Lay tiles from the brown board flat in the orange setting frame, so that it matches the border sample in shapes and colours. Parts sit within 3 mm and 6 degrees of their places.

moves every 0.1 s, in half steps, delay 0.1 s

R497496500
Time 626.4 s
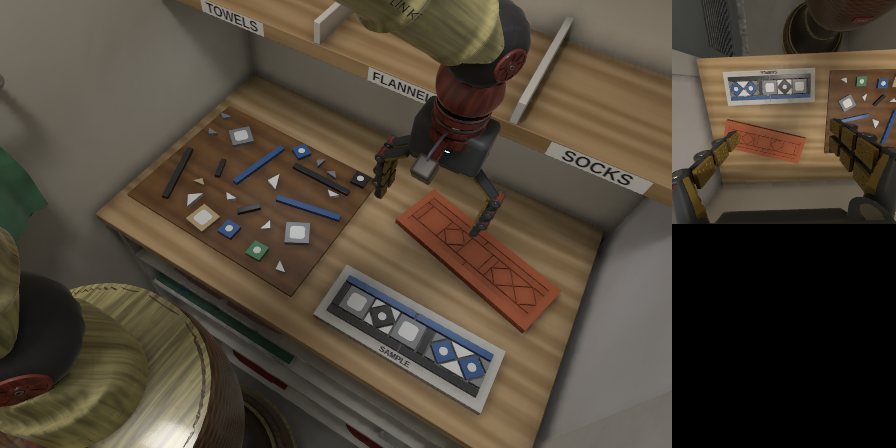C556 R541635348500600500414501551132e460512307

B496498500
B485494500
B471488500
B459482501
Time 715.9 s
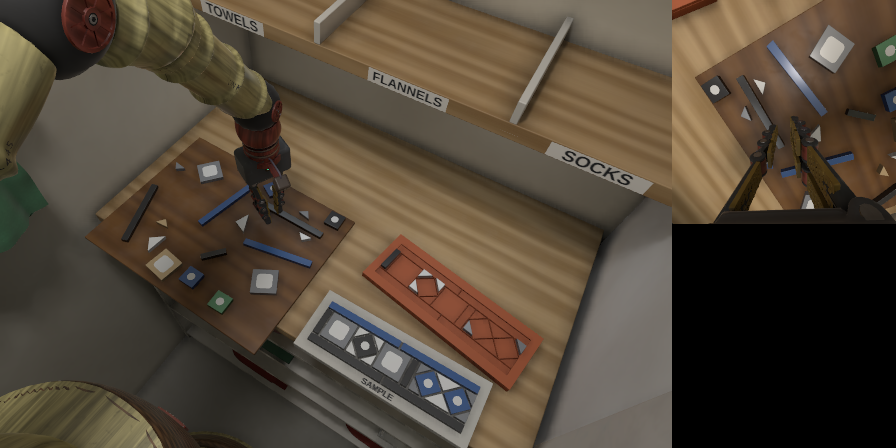C556 R469695395501600500418501443020e445547328

R391496569501482504500
R389496570501482502500
R389498570501482502500
R389496570501484502500
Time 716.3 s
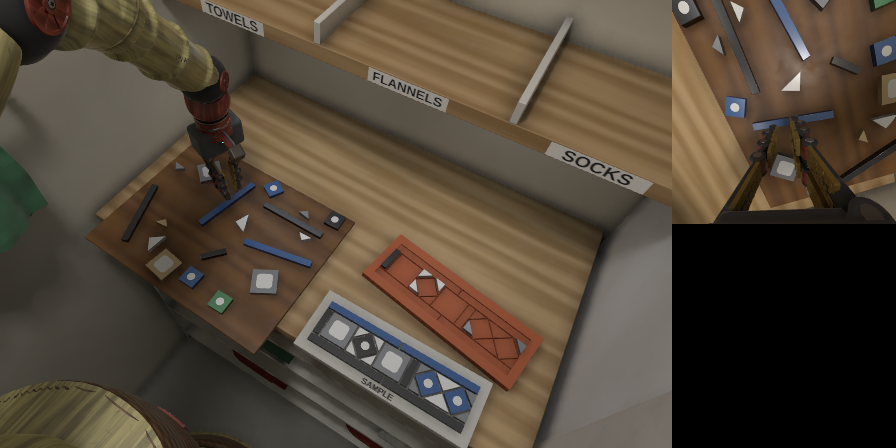C556 R445695410501600500426500433020e432551336

R391500566501484502500
R397502564503484503500
R412506554503486503500
R430506544501488502500
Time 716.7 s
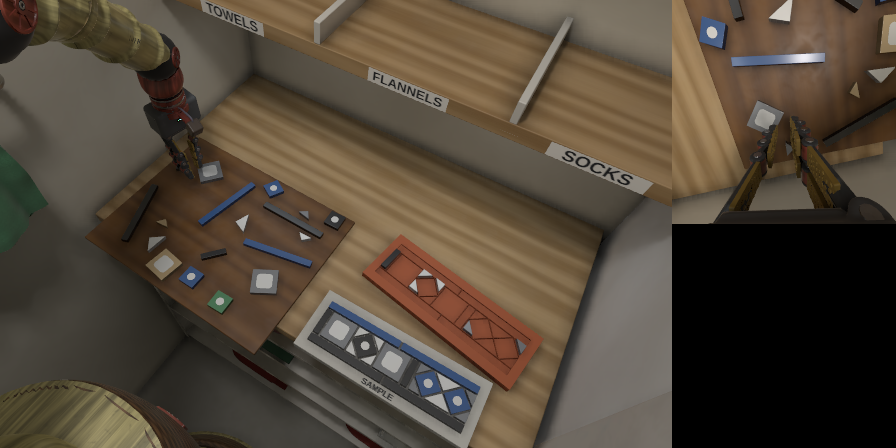C556 R423696424501600500434500425020e421558343

R456508528501492502500
R477506513
R494504502
hold
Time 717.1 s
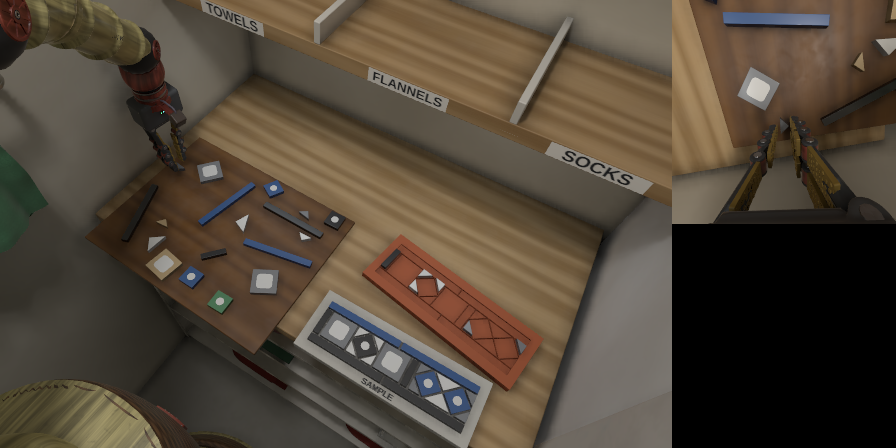C556 R417698428500600500437500422020e418562346

R500500497
hold
hold
hold
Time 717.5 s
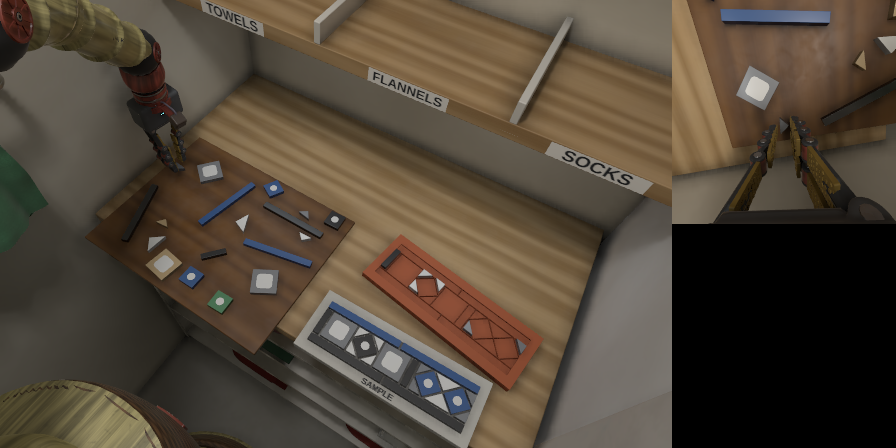C556 R417698428500600500437500422020e418562346

hold
hold
R503496495
R506494495
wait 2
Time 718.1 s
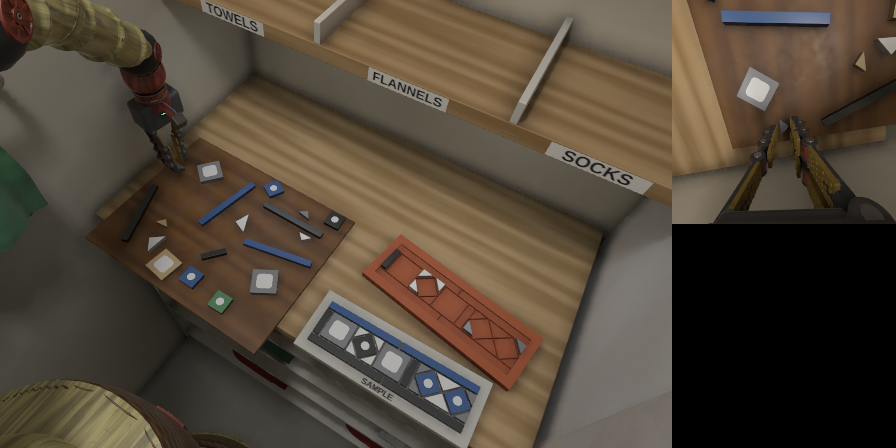C556 R417698428500600500437500422020e418562346

hold
R500508497
R500518497
R500520497
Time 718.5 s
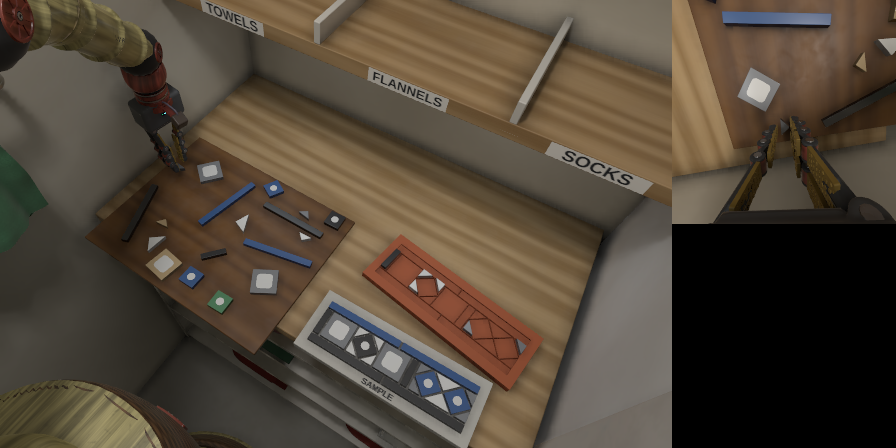C556 R417700428500600500437500422020e418563346

R500512500
hold
hold
R500496497500500500489
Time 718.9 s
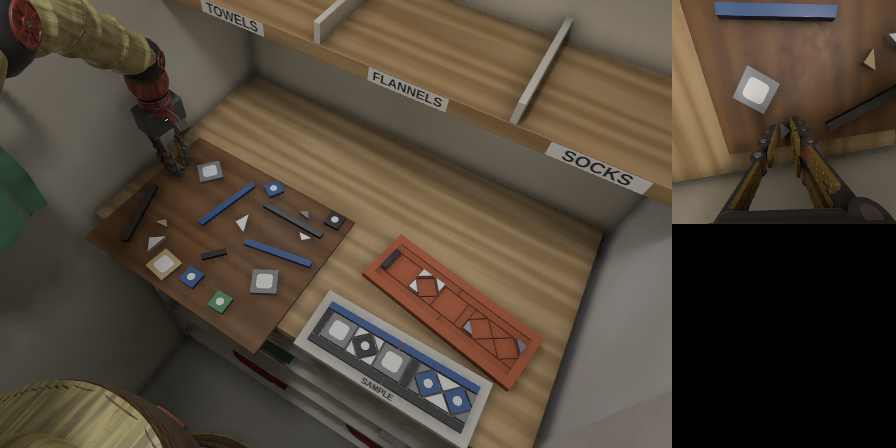C556 R417703428500600500437500422020e418565347

hold
hold
hold
hold
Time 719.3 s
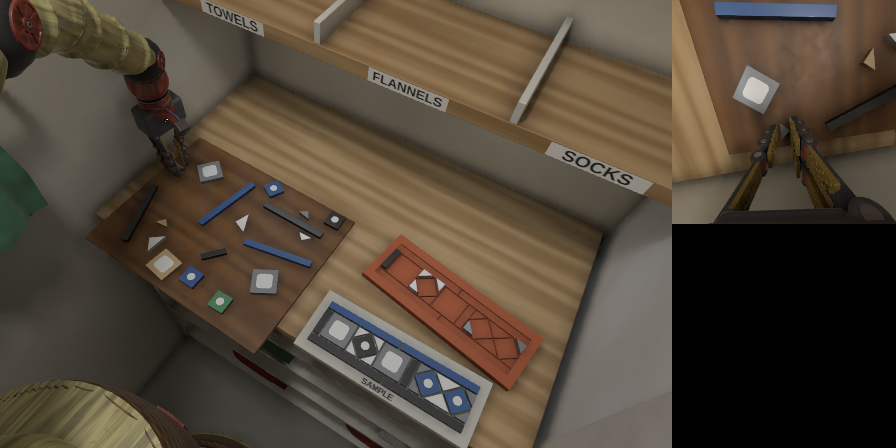C556 R417703428500600500437500422014e418565347

hold
hold
hold
R500484497
R503470495
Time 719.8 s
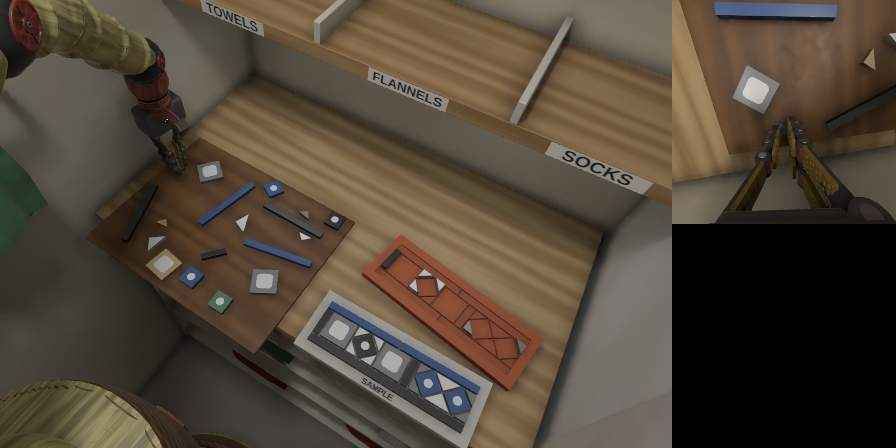C556 R417702428500600500437500422011e418564347

R520458486500508500500
R541458474500518500500
R571470457500530500500
R597484444500540500500
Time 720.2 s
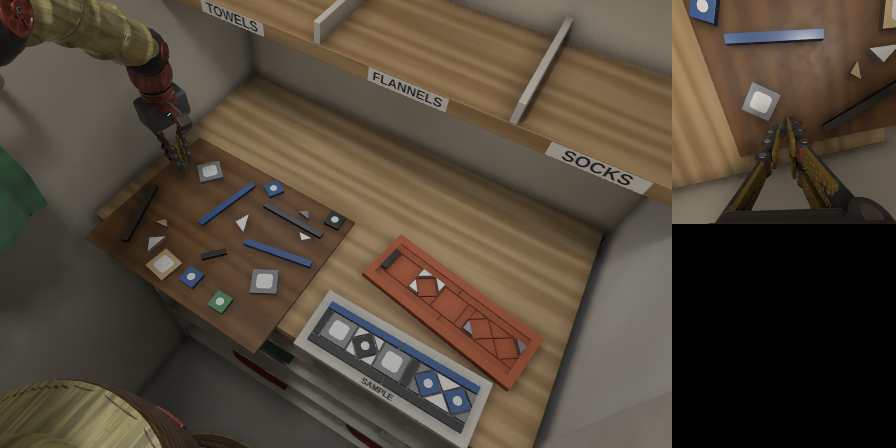C556 R425695424500600500428500431011e422557342

R613494436500548500500
R615496435500550500500
R615496432499550498500
R615496432499550498500
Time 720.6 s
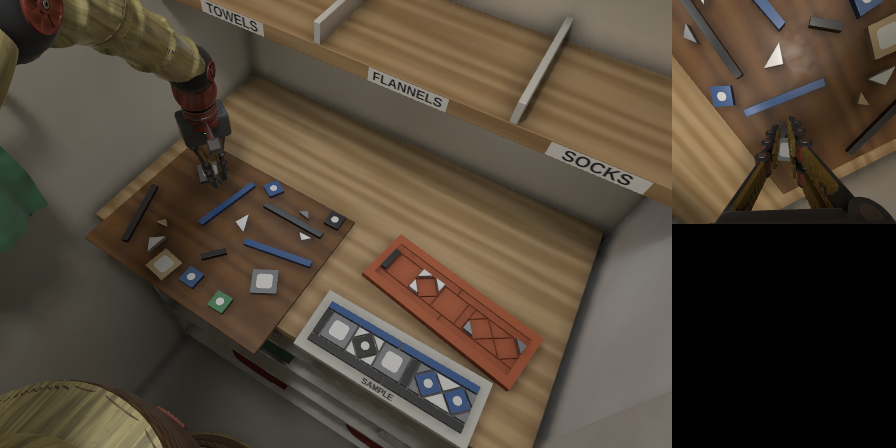C556 R447695412499600501410500456011e432552337

R615496432499550498500
R616498433499548498500
R616496433499550498500
R618496432499550498500
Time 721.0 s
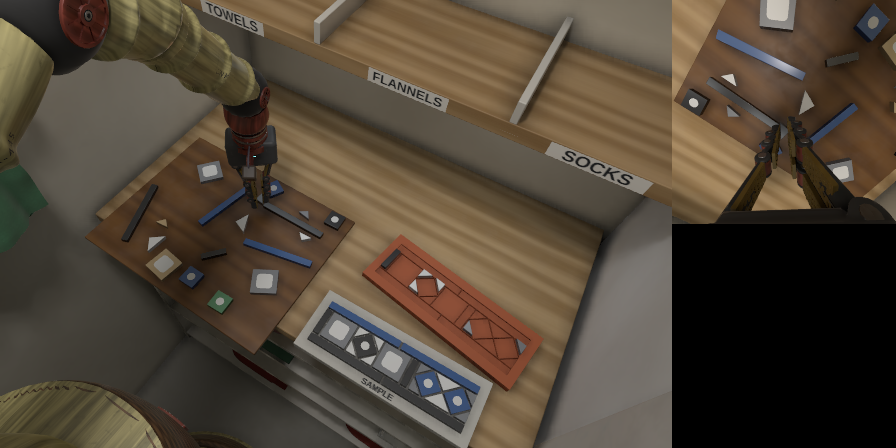C556 R475694396499600501400500497011e449548328

R618496432499550498500
R616496433499550498500
R616498433499550498500
R616498433499550498500
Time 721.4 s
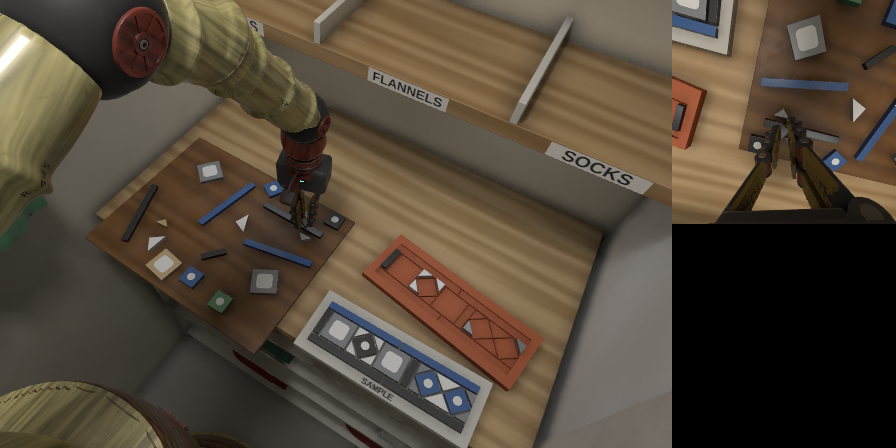C556 R500694382499600500406499533011e462547321

R616496433499550498500
R617496435499550498500
R617498435499548498500
R616498433499548498500
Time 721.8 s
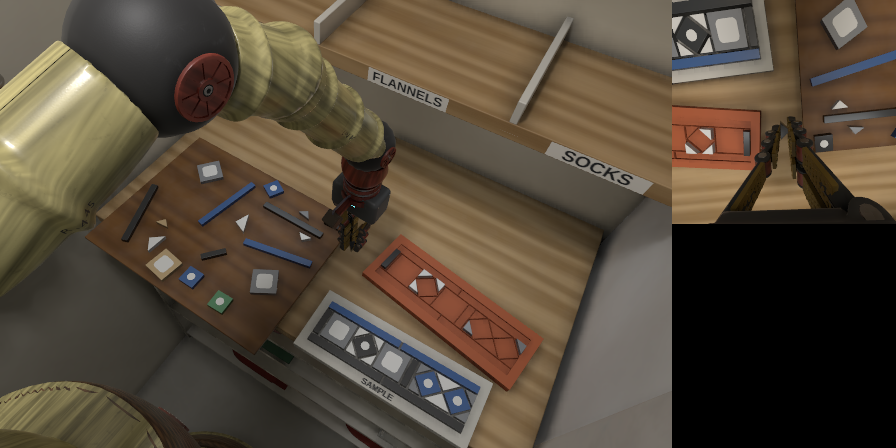C556 R524695368499600500424499565011e475549314

R617496435499550498500
R617496435499550498500
R615498435499550498500
R615498435499550498500
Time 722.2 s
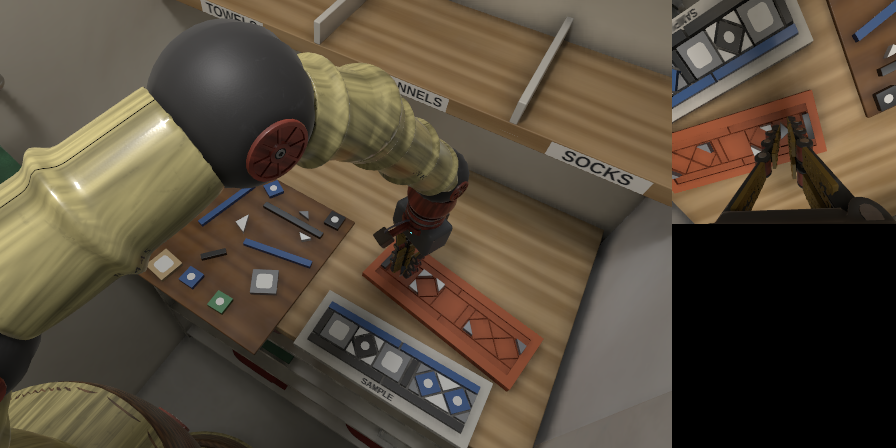C556 R550695354499600500452499588011e488554306

R613498436499548498500
R608500440500546497500
R590504449500540497500
R571506460497532497500
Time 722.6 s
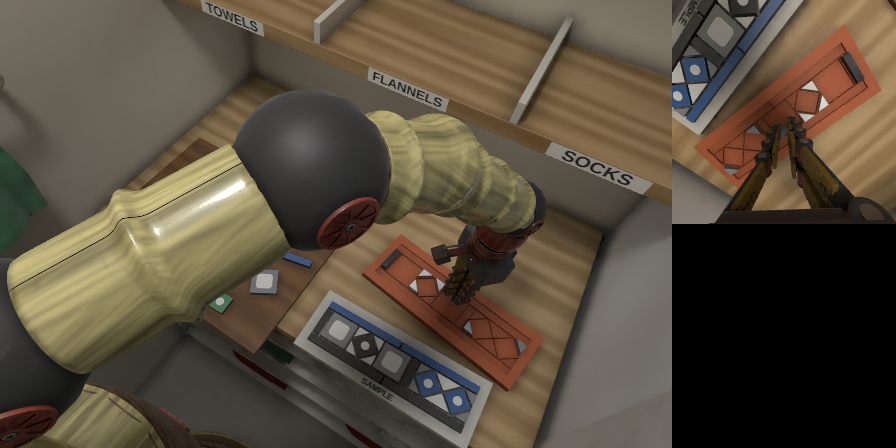C556 R573696341499600501484499599011e500562299

R544506475497520497500
R524504488500510497500
R506502495500504497500
R499502498
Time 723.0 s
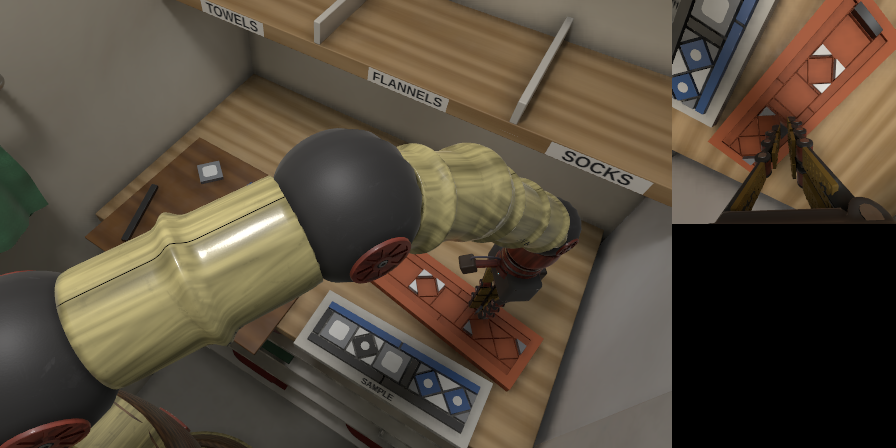C556 R580697338500600500495500600011e504565297

hold
hold
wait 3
R496496501
R494496502
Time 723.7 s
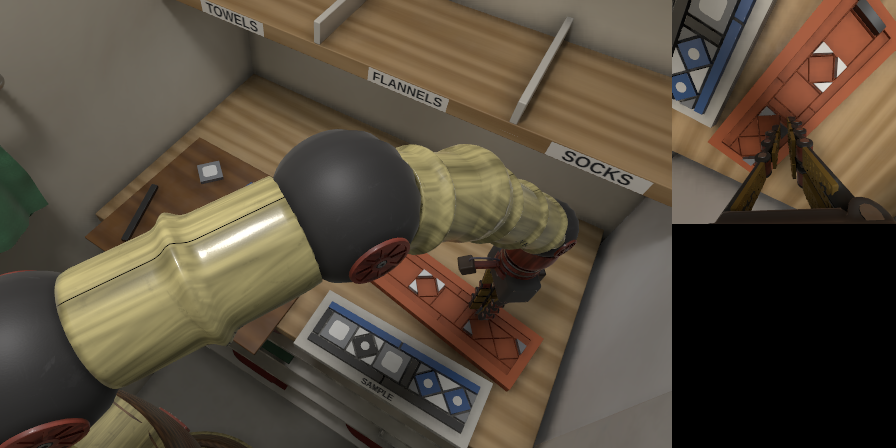C556 R579698338500600500495500600011e504566297

hold
hold
hold
R496504498
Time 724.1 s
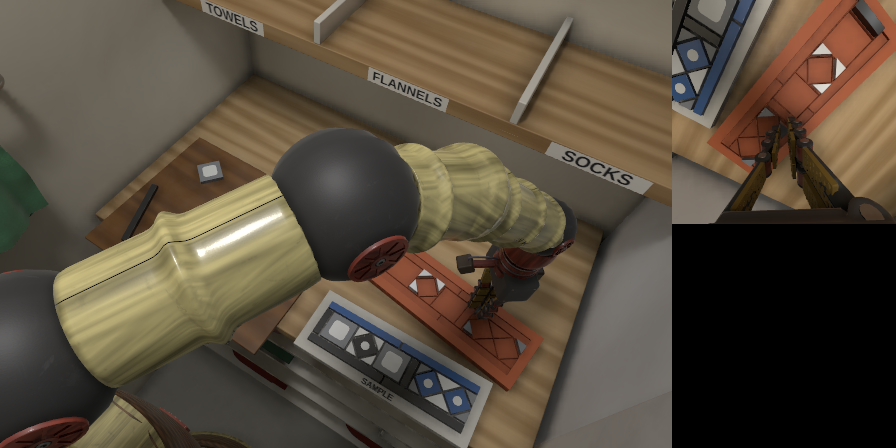C556 R579698338500600500495500600011e504565298

R493512498
R494514499
R497508500
R499502498
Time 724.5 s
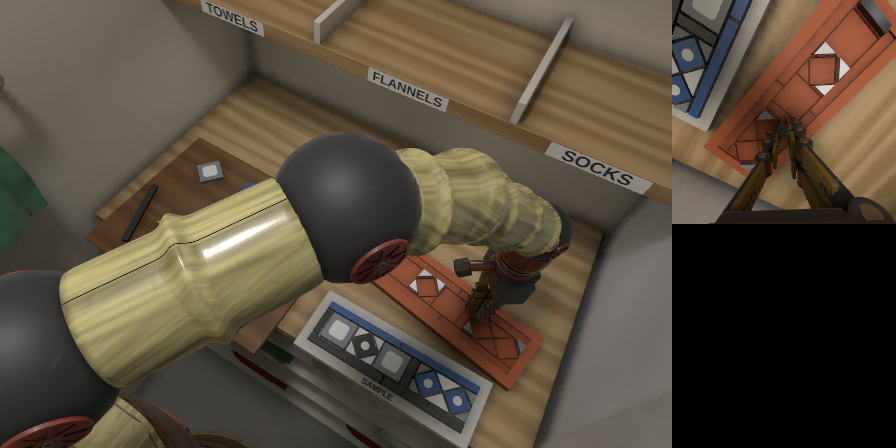C556 R579701338500600500495500600011e504567298

hold
hold
hold
R497496500500500500506
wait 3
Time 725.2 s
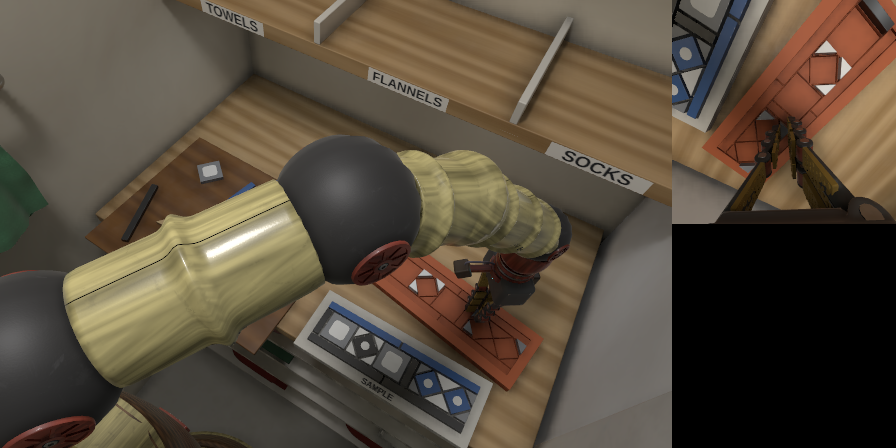C556 R579701338500600500495500600011e505568298

hold
hold
hold
hold
R497486500
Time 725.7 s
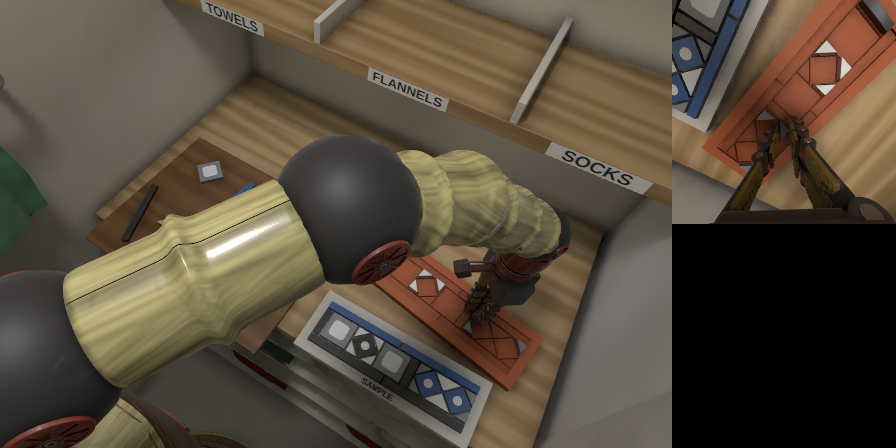C556 R579701338500600500495500600017e505567298

R494476499
R477466503
R454466510500498500504
R421472518500496500500
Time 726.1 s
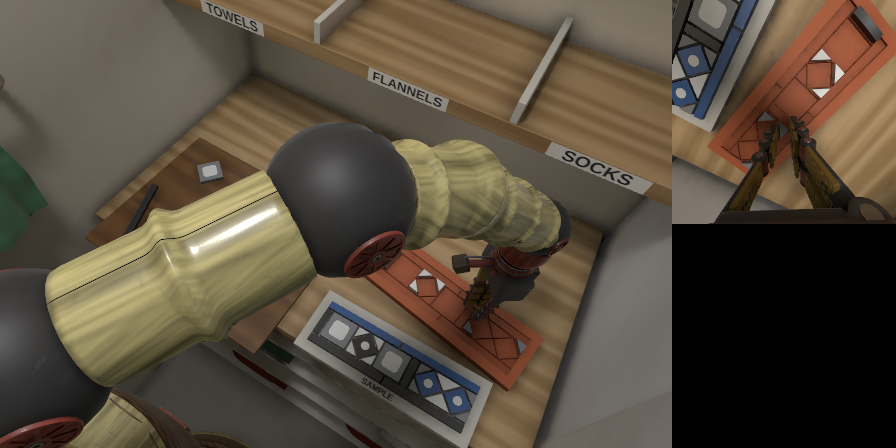C556 R574696339500600500494500600017e501562298

R395484524500494500500
R378494528498494501500
R375496527498494501500
R375498527500494503500
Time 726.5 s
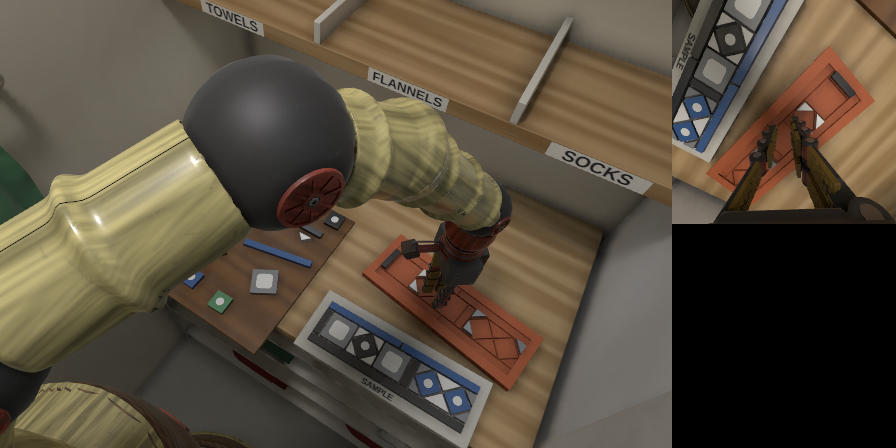C556 R551695345501600500490500599021e488551301

R375496527501492502500
R373496529501492502500
R372496527500494503500
R373498529500494503500
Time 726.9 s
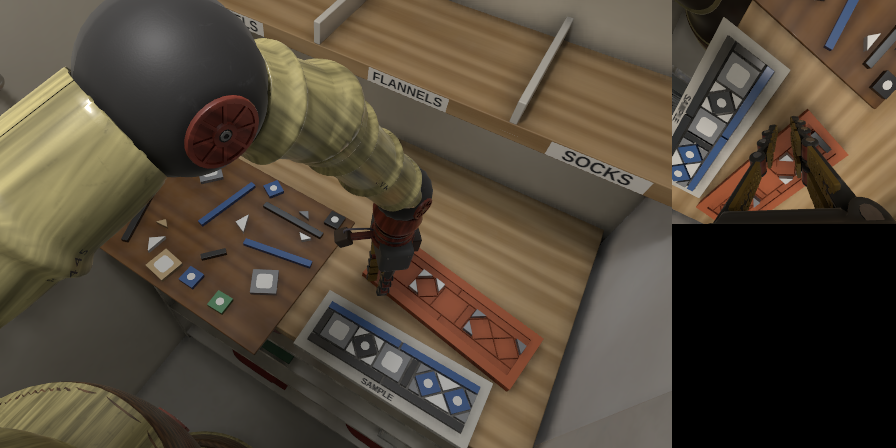C556 R524694351501600500484500599021e475544305

R375498530501492502500
R373496529501492502500
R373496529500494503500
R376496529500494503500
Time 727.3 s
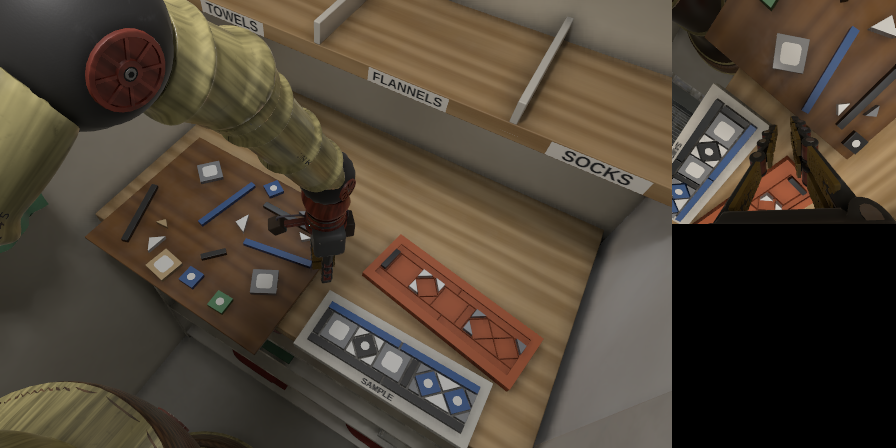C556 R497694358501600500479500598021e461539309

R376498529500494503500
R376498529501492502500
R376498529501492502500
R378500528500494503500
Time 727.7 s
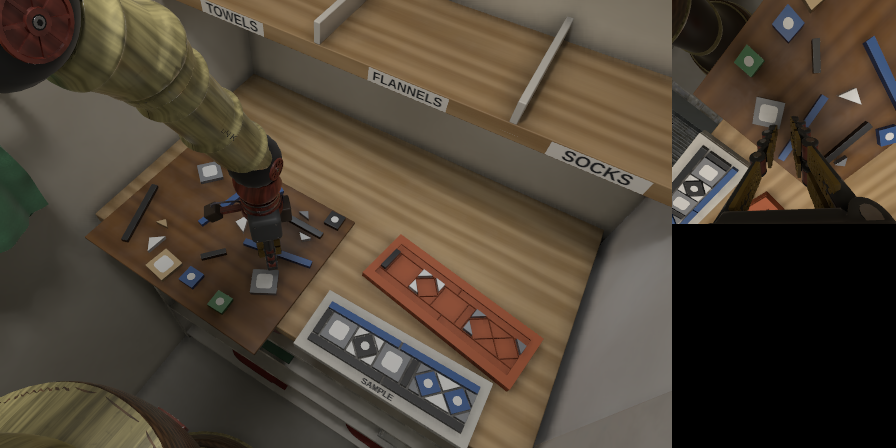C556 R471695364501600500474500597021e447536313

R385502527500494503500
R401506521500494503500
R421508518501496502500
R450508512503498503500
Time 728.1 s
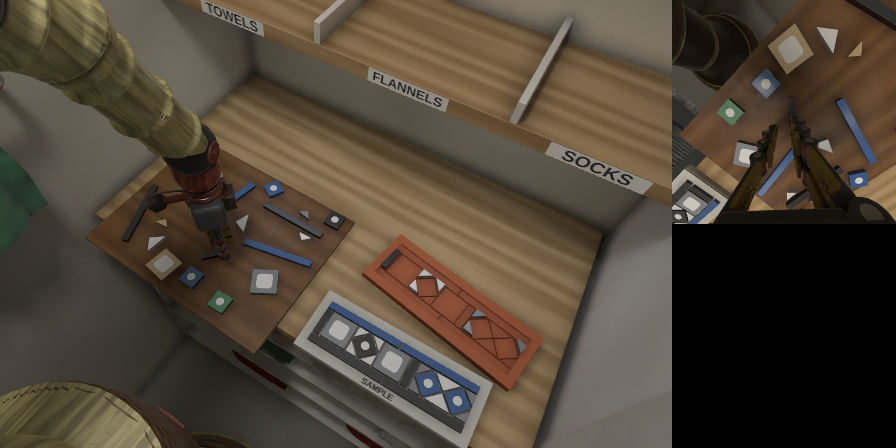C556 R449696369501600499470501595021e435537317

R475508505
R493506501
hold
R500498500
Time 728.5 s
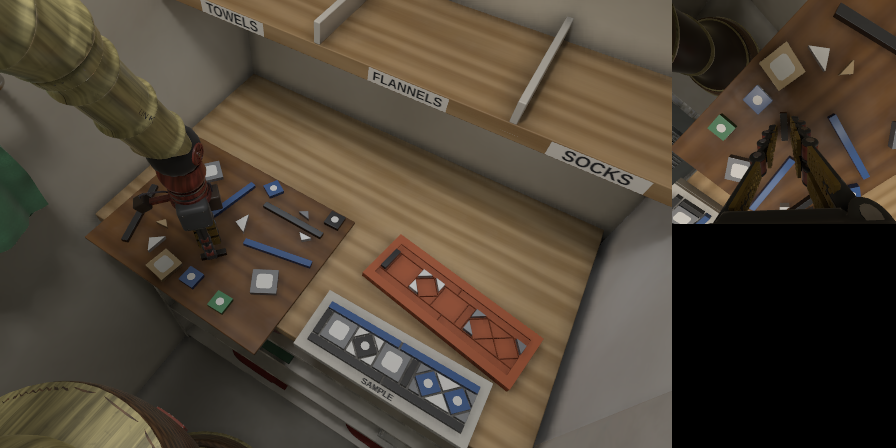C556 R446698370500600500470500595021e434538318

hold
R500498497500498500500
hold
hold
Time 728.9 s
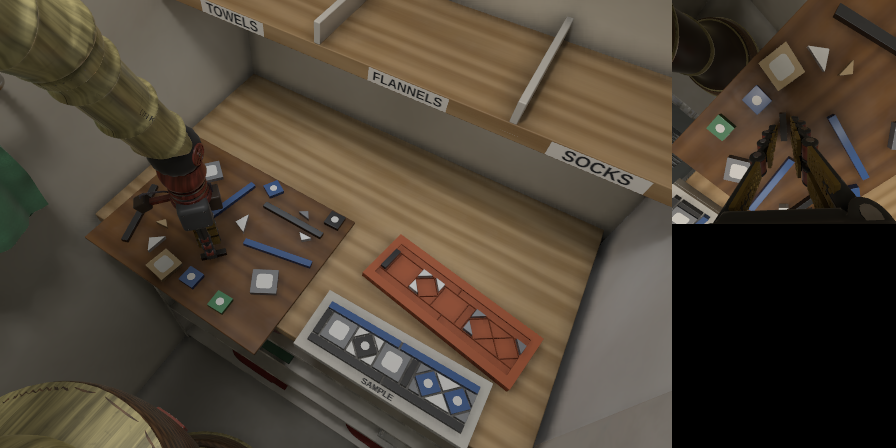C556 R446698370500600500469500595021e434538318

R503506497
R505516496
R502518496
R500512497
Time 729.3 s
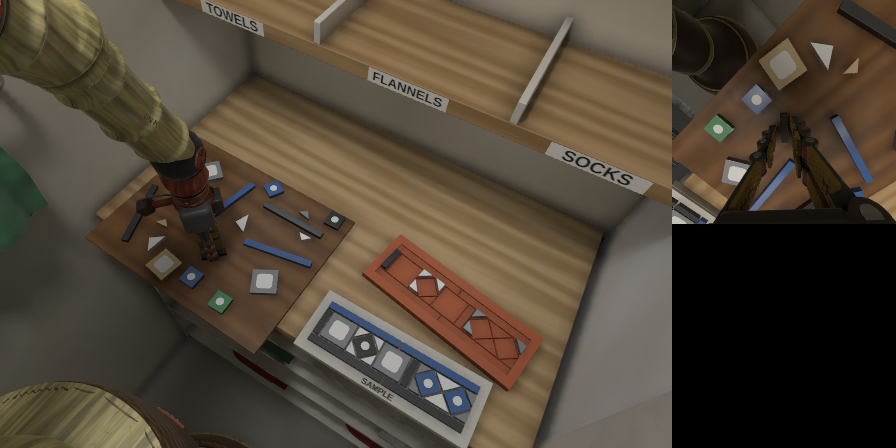C556 R446701370500600500469500595021e435540320

R500504497
hold
hold
R500498497500500500489
hold
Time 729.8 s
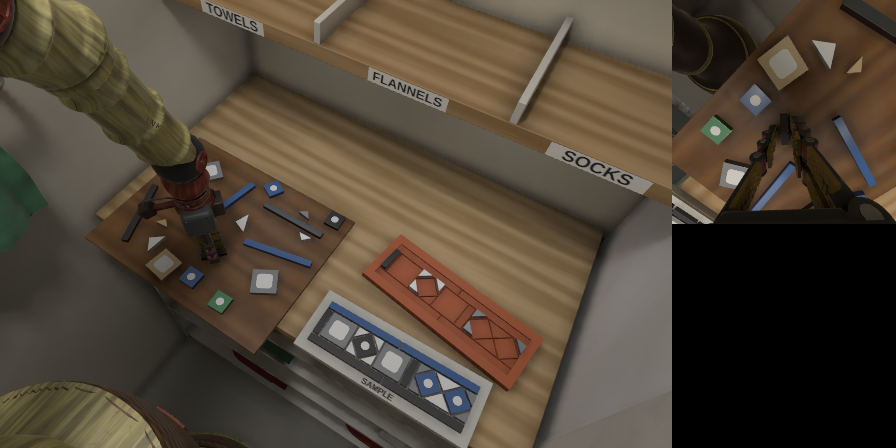C556 R446702370500600500469500595021e435541321

hold
hold
hold
hold
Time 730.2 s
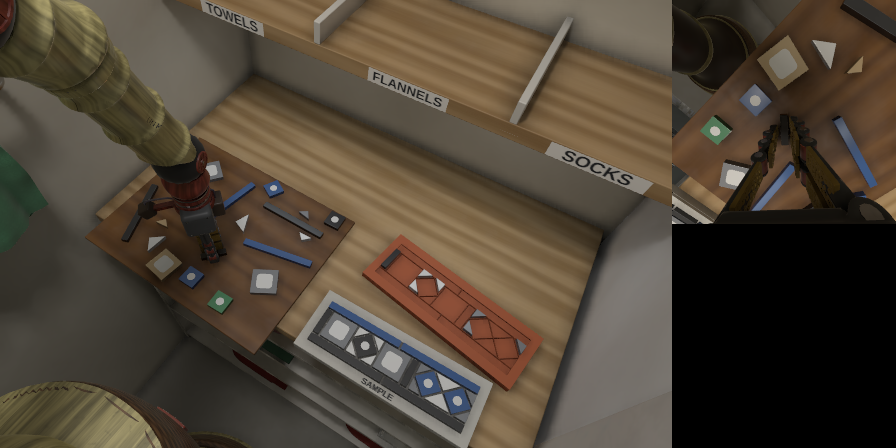C556 R446702370500600500469500595012e435541321

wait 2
R502496499500500500497
hold
R500496497
hold
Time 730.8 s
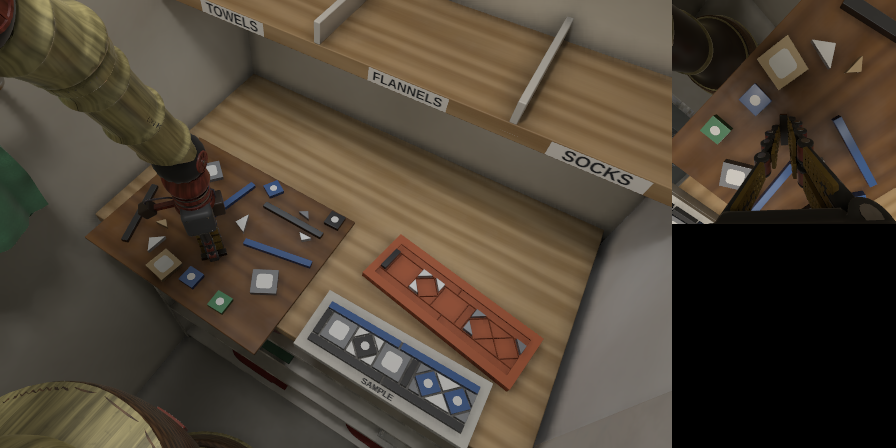C556 R446702370500600500469500595012e435541321

hold
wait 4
R503498497
R505498496
hold
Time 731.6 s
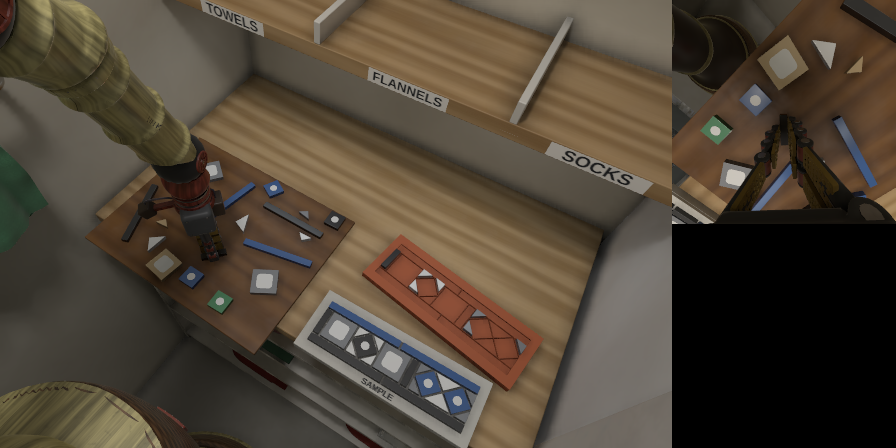C556 R446702370500600500469500595012e435541321

hold
hold
R500486497
R502472496500498500500
R518462493
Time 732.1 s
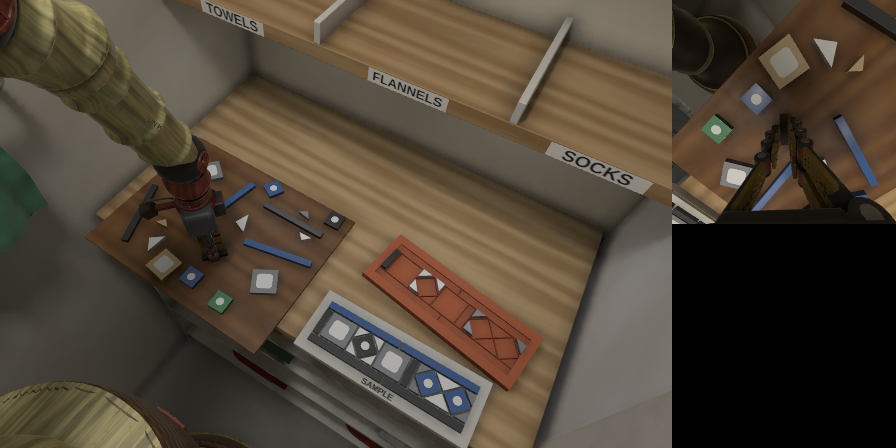C556 R447701370500600500469500595012e435539319

R541460487500496500500
R573470479500492500500
R598484474500488500500
R612494470500486500500
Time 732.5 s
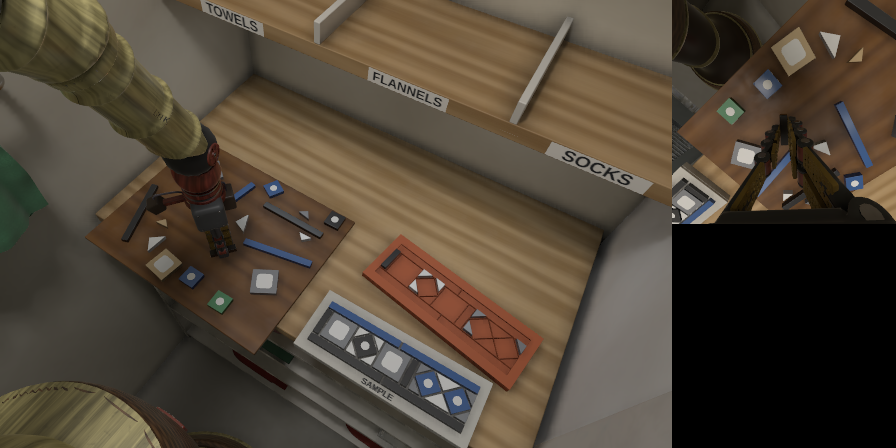C556 R458695367500600500465500594012e442536314

R617498469500486500500
R618498468500486500500
R617498466499486498500
R618496468500486497500
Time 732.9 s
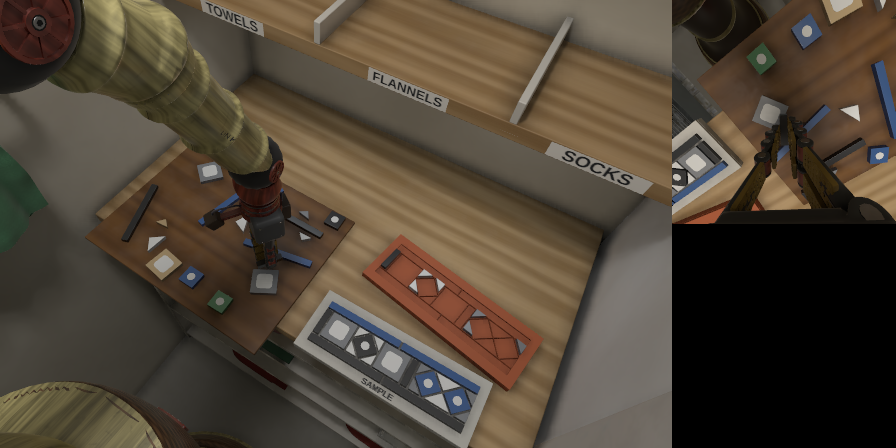C556 R483695361499600500455499589012e456538310

R618496468500486497500
R620498467500486497500
R620498467499484498500
R618498468499486498500
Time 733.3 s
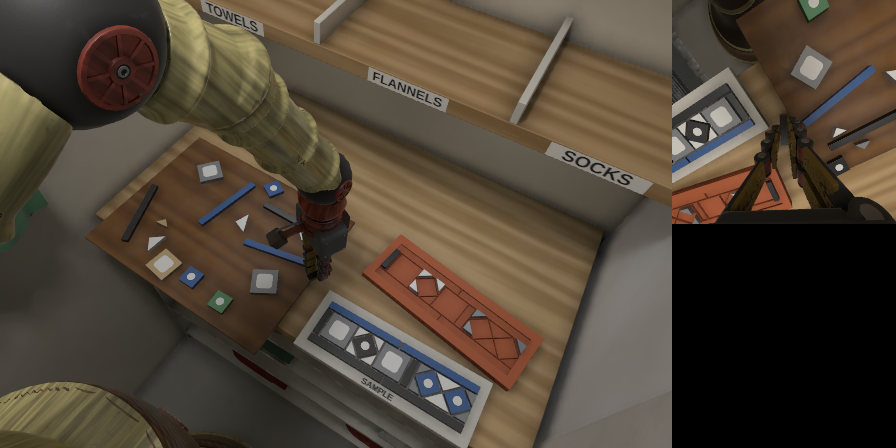C556 R508695354499600500446499584012e469541306

R620498469500486497500
R618498468500486497500
R620498469500486497500
R618498471500486497500
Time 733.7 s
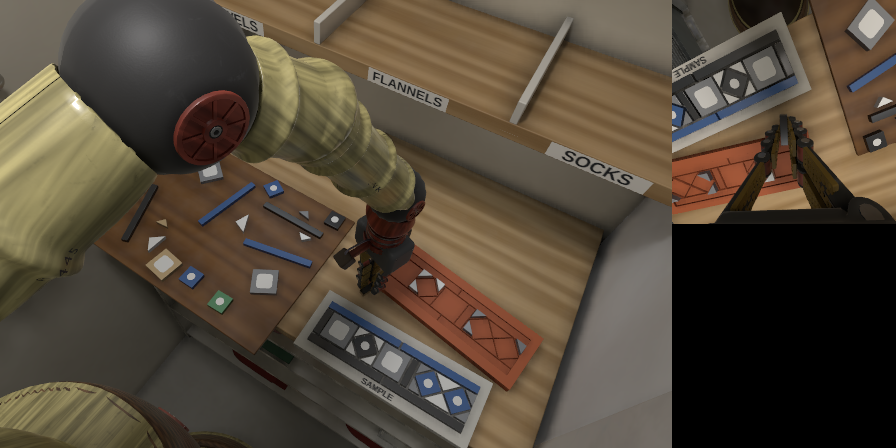C556 R533694347499600500438499578012e482547302

R617498469500486497500
R614498469500486497500
R611500471500486497500
R593504475499488498500
